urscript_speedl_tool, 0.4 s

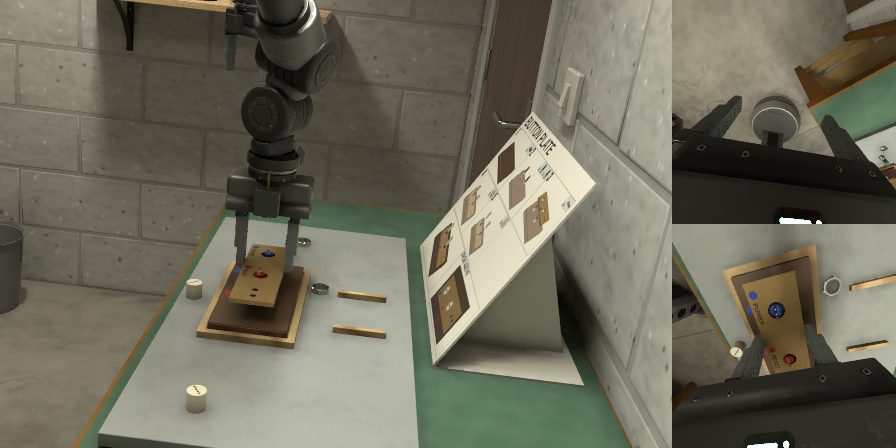R -53 424 1013, 0 100 0, 100 0 -6, 55. L -160 278 1679, 0 100 0, 65 0 -76, 110. Base. Camera 498, 4 34 94, 99 -11 0

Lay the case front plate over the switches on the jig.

speedl(in_tool([0.000, 0.000, 0.002, 0.00, 0.00, 0.00]), a=5) # right
rq_move(141) # right
speedl(in_tool([0.000, 0.000, 0.000, 0.00, 0.00, 0.00]), a=5) # left
rq_move(0) # left
set_base([0.000, 0.000, 0.000])
